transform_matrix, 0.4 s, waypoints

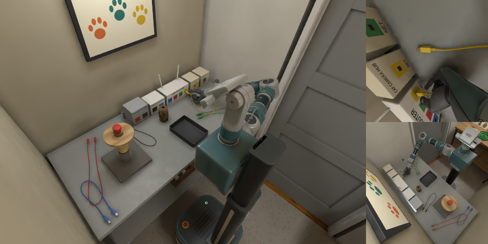R 601 -382 45, 92 39 -4, 2 -15 -99, 9, tips 15 29 124, 15 64 125, 6 43 74, -10 40 69, -22 40 59. Base. Camera -169 475 961, 48 -49 -73, -70 -71 2
matrix: 0.393 0.024 0.919 0.601 -0.908 -0.149 0.392 -0.382 0.146 -0.989 -0.037 0.045; gripper: 0.009; thumb: 0.015 0.029 0.124; index: 0.015 0.064 0.125; middle: 0.006 0.043 0.074; ring: -0.010 0.040 0.069; little: -0.022 0.040 0.059
base: 0.000 0.000 0.000

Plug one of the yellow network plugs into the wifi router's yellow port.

matrix: 0.394 0.025 0.919 0.595 -0.908 -0.148 0.393 -0.382 0.145 -0.989 -0.036 0.044; ring: -0.010 0.040 0.066; little: -0.021 0.039 0.060
